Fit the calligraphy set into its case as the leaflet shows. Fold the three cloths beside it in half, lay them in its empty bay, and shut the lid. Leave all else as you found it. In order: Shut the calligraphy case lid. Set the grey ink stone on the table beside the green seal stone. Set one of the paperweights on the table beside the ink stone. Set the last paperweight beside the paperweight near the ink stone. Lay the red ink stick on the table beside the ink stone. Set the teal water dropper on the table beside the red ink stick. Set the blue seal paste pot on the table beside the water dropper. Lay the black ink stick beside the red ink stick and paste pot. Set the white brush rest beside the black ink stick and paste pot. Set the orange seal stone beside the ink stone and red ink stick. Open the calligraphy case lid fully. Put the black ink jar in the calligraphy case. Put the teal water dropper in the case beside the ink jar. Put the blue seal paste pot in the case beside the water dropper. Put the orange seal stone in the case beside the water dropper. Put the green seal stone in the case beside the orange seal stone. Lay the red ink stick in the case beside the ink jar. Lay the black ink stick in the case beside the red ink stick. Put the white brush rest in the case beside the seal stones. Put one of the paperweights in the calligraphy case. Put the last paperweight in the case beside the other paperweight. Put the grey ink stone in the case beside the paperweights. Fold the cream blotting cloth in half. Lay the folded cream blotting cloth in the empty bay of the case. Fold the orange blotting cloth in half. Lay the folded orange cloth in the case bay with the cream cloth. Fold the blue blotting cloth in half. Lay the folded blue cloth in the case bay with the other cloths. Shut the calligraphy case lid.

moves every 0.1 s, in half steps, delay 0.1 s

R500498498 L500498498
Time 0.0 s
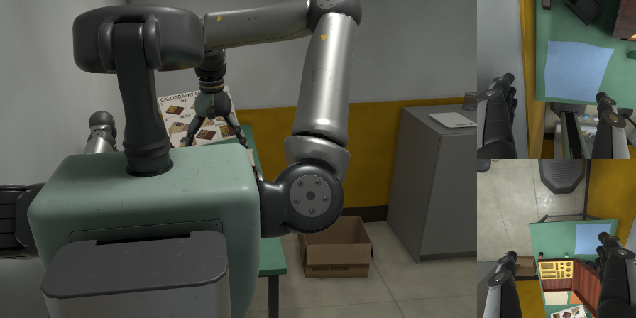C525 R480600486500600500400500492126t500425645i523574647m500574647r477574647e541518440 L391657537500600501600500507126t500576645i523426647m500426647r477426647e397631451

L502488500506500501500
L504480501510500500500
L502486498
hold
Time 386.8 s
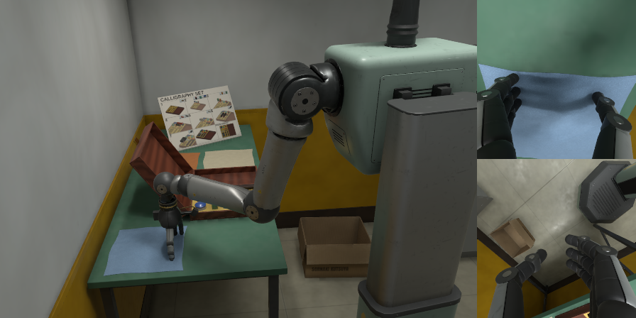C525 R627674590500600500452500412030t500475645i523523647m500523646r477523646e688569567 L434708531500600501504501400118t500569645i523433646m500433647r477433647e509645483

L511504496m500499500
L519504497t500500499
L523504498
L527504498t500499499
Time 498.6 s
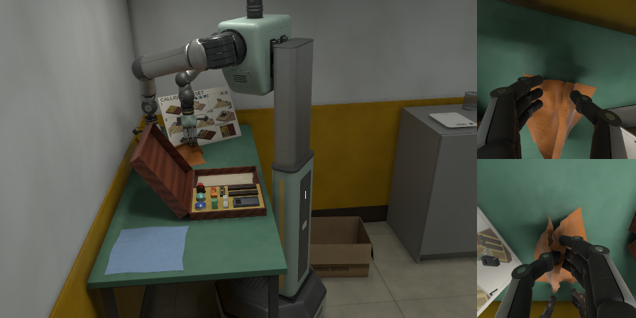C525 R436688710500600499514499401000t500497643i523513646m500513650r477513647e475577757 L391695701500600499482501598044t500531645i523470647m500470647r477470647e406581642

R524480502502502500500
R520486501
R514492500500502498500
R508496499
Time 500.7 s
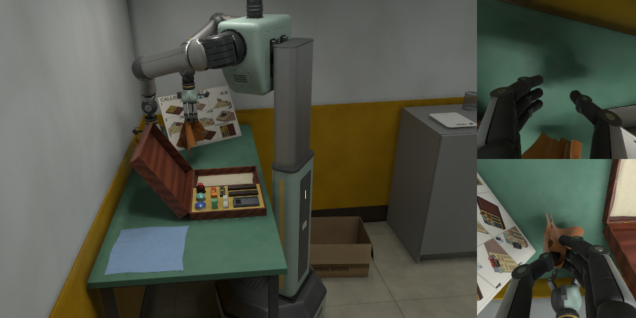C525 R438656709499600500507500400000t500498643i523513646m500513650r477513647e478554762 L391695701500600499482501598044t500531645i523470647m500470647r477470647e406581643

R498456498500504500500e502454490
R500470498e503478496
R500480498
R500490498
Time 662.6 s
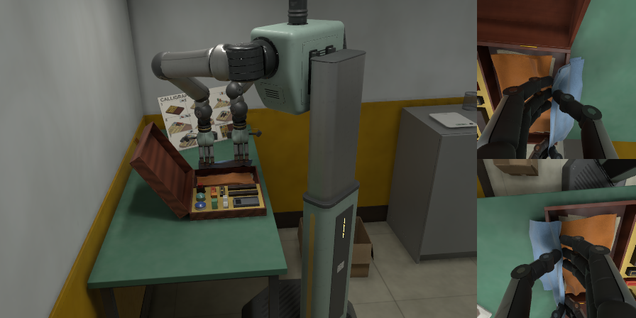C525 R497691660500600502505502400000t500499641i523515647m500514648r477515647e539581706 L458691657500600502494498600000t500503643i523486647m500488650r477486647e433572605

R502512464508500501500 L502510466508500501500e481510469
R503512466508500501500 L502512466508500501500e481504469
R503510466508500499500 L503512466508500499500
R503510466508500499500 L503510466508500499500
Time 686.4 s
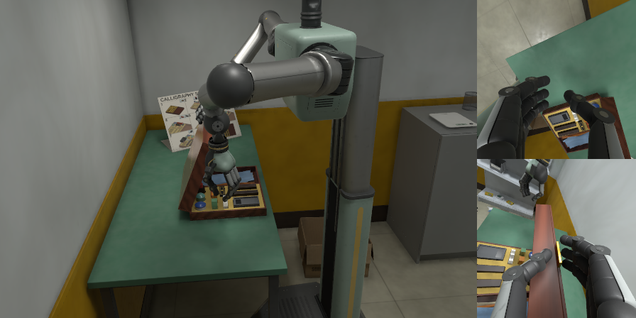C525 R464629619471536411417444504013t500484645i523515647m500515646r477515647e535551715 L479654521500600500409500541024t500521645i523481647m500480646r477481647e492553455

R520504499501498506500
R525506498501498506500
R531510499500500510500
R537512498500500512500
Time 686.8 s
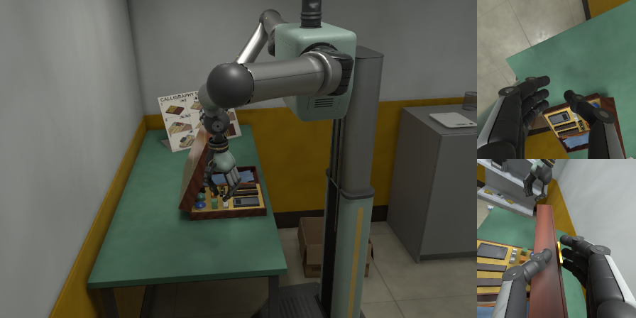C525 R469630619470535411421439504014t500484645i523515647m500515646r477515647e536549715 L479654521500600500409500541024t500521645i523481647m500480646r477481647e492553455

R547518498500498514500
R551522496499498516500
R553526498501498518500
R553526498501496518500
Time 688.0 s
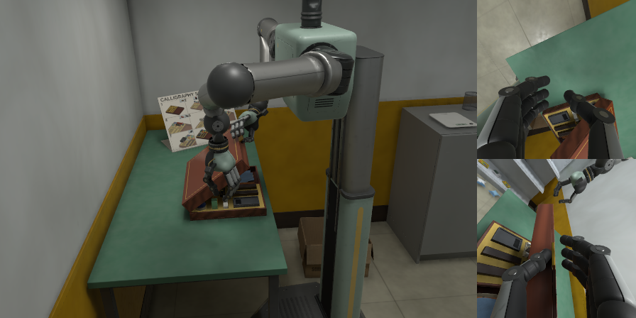C525 R498649620463526411446416497014t500483645i523515647m500515646r477515647e533558716 L479654521500600500409500541024t500521645i523481647m500480646r477481647e492553455

R539542498506498515500
R539544498506498515500
R535544498506500515500
R533546497506500515500
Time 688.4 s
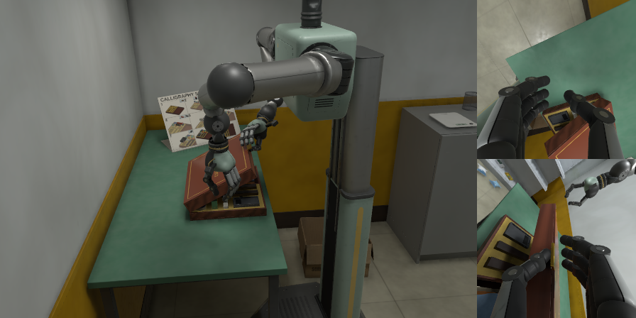C525 R506659620462525411457410493014t500483645i523515647m500515646r477515647e532568715 L479654521500600500409500541024t500521645i523481647m500480646r477481647e492553455

R531546497506500515500
R529546499506502515500
R527548498508502513500
R525550496508502513500e496554485
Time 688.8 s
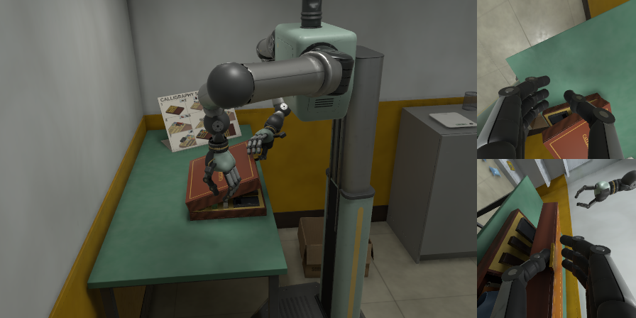C525 R512670620458524412467406489015t500483645i523515647m500515646r477515647e532580713 L479654521500600500409500541024t500521645i523481647m500480646r477481647e492553455

R523550496508502513500t500501499e497558481
R519550497508502513500
R516546499506502513500
R512538498506504511500
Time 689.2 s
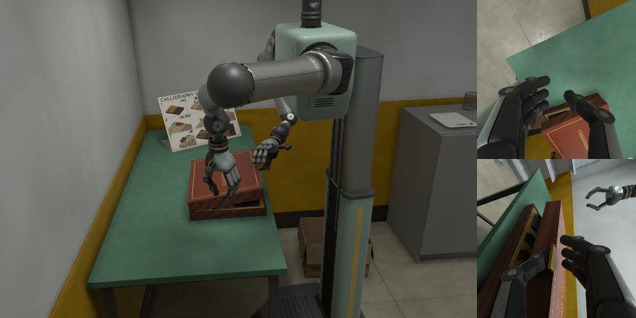C525 R517681620455525414477404484015t500483645i523515647m500515646r477515647e532593710 L479654521500600500409500541024t500521645i523481647m500480646r477481647e492553455

R511530498505504507500
R509524497505502507500
R506520499t500502500
R504516499503502505500
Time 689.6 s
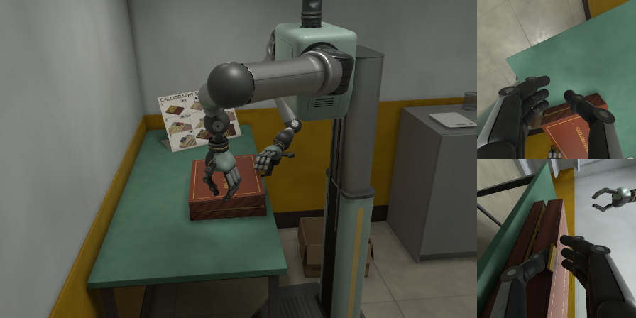C525 R518688620452524416483403482015t500483645i523515647m500515646r477515647e534601706 L479654521500600500409500541024t500521645i523481647m500480646r477481647e492553455

R504512499
R505510497501502504500
R504508499
R504508499502500502500
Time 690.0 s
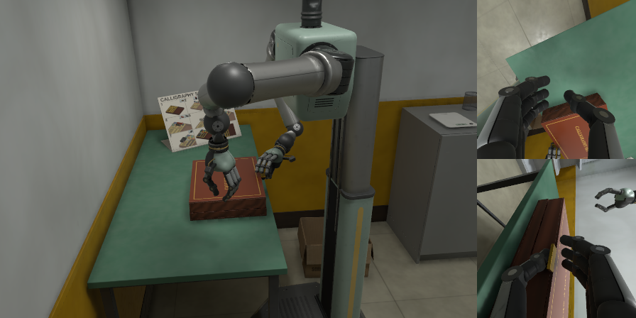C525 R519691620450524417485403481014t500483645i523515647m500515646r477515647e535605704 L479654521500600500409500541024t500521645i523481647m500480646r477481647e492553455

R502506498
R502504498
Rt500499500
hold
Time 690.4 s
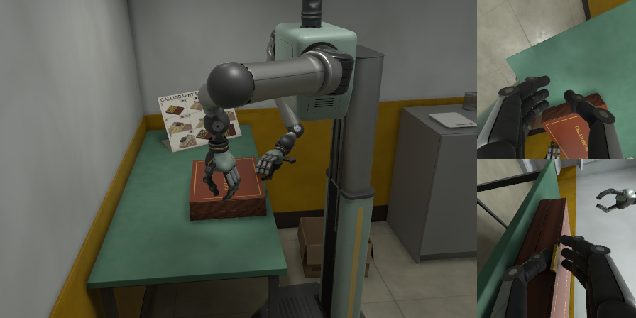C525 R519692620450524417486403480014t500484645i523515647m500515646r477515647e536606704 L479654521500600500409500541024t500521645i523481647m500480646r477481647e492553455

hold
R502502498
R502504498
R502504500
R502504500
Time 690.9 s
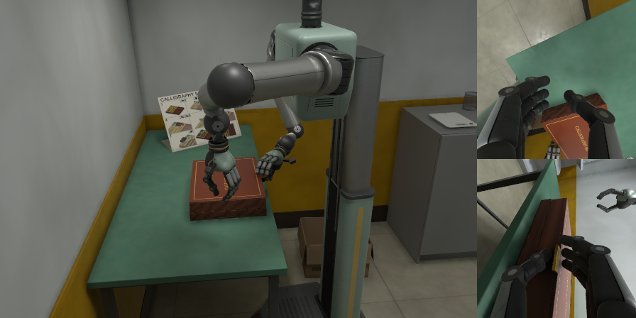C525 R519693620450524417486403480014t500483645i523515647m500515646r477515647e536606703 L479654521500600500409500541024t500521645i523481647m500480646r477481647e492553455

R502504498
R502504498
hold
Rm500499500
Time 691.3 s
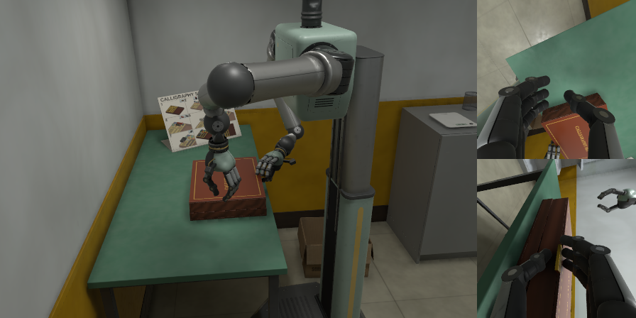C525 R519693620450524417486403480015t500483645i523515647m500516646r477516647e536607703 L479654521500600500409500541024t500521645i523481647m500480646r477481647e492553455

Rr500498499
hold
Rm500498500
Rr500497499
Rt500498500i500502500m500499500r500499499 Lt500502500i500498500m500498501r500498500
R506500501t500495500i500506500m500504500r500503499 Lt500505500i500494500m500495501r500494500
R510498504t500491500i500509500m500509500r500508499 Lt500509500i500491500m500492500r500491500
R515496507t500489500i500511500m500513499r500513499 Lt500511500i500489500m500490500r500489500
R521494509t500488500i500512500m500512500r500513500 Lt500512500i500489500m500489500r500489500
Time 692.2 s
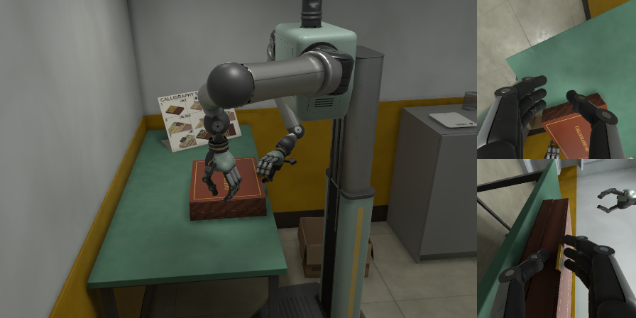C525 R520693620450524417486403480026t500477645i523521647m500521647r477521646e536607703 L479654521500600500409500541035t500527645i523474647m500474647r477474647e492553455

R526492514t500488500i500512500m500511500r500512501 Lt500512500i500488500m500488500r500488500
R529488521t500488500i500512500m500511500r500511501 Lt500513500i500488500m500488500r500488500
R535484532t500488500i500512500m500511500r500511501 Lt500512500i500489500m500488500r500489500
R542478541t500487500i500512500m500512500r500511500 Lm500492500
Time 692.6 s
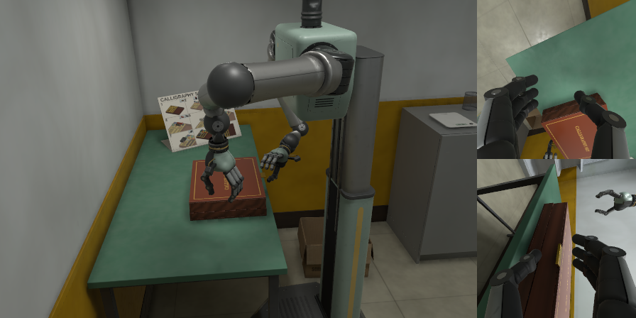C525 R526691624450524417486403480053t500464645i523535647m500535647r477536647e538606704 L479654521500600500409500541062t500540645i523460647m500461647r477460647e492553455

R537470545
R527464543e502472514
R521456544e499464518
R515452543e505454521
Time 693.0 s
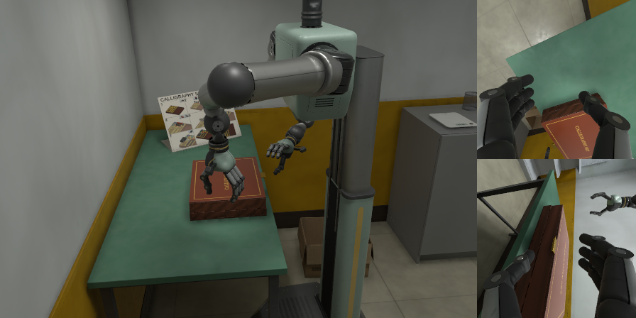C525 R533683636450525417486403480073t500454645i523545647m500545647r477545647e540598708 L479654521500600500409500541074t500546645i523455647m500455647r477455647e492553455

R513450543r500501500e505452521
R516450541e501456516
R516450541e504456515
R514452541e504458513
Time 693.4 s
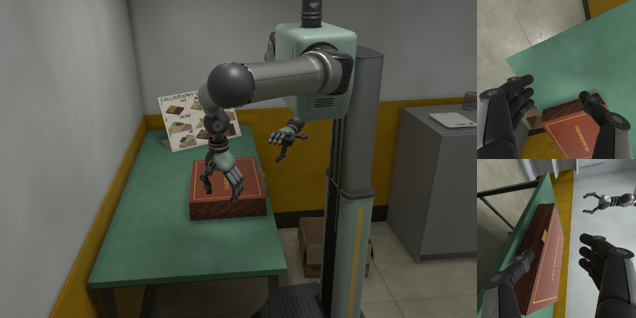C525 R535674644450525417486403480074t500453645i523545647m500545647r477545647e541590711 L479654521500600500409500541074t500547645i523455647m500455647r477455647e492553455

R513460532e502466511
R508470524e501474506
R508480515
R507488509
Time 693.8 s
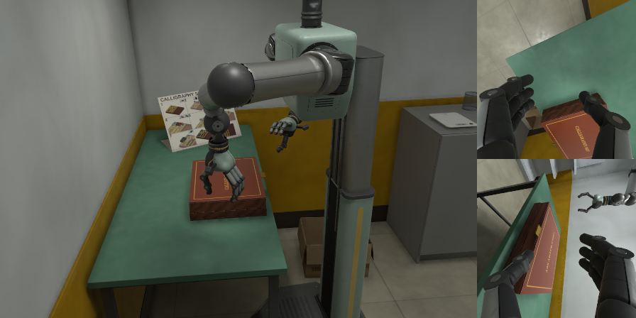C525 R537666651450525417486403480074t500453645i523545647m500545647r477545647e541582714 L479654521500600500409500541074t500547645i523455647m500455647r477455647e492553456

R504494503
hold
hold
hold
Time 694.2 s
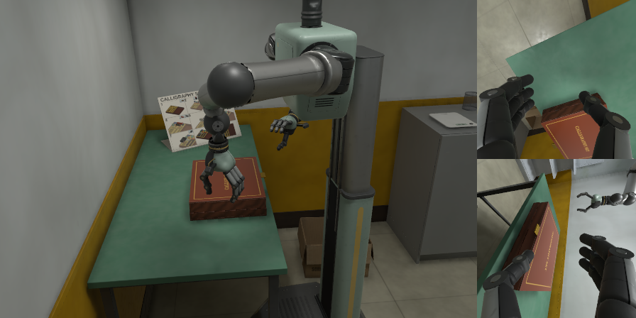C525 R537665652450524417486403480074t500453645i523545647m500545647r477545647e541581714 L479654521500600500409500541074t500547645i523455647m500455647r477455647e492553455

hold
hold
hold
hold
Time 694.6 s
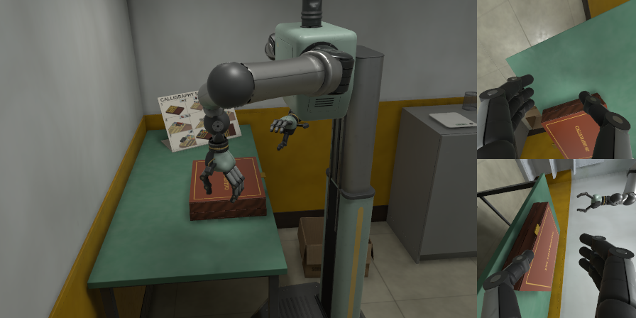C525 R537665652450524417486403480074t500453645i523545647m500545647r477545647e541581714 L479654521500600500409500541074t500547645i523455647m500455647r477455647e492553455

hold
hold
hold
hold
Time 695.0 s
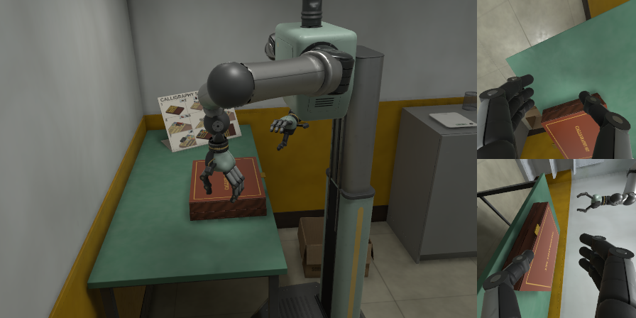C525 R537665652450524417486403480074t500453645i523545647m500545647r477545647e541581714 L479654521500600500409500541074t500547645i523455647m500455647r477455647e492553455

done
